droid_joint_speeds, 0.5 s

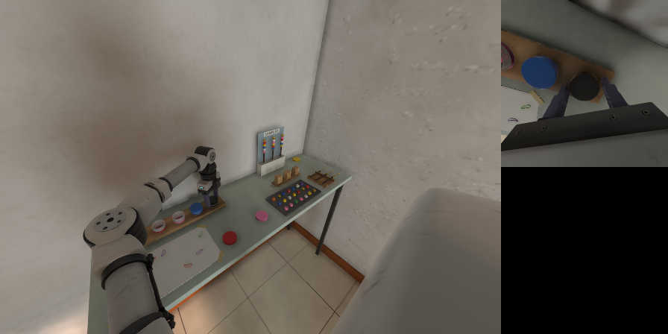R joints -8 95 90 69 85 92 87, 804 -281 38, 0 0 -100, 53 -85 0, 60. Torso joints 537. Base. Camera 241 -56 551, 67 -54 -51, -62 -78 0

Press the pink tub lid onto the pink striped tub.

[0.00, 0.04, -0.03, -0.01, -0.03, 0.04, 0.00, 0.45, 0.001, 0.000, 0.000, 0.000]
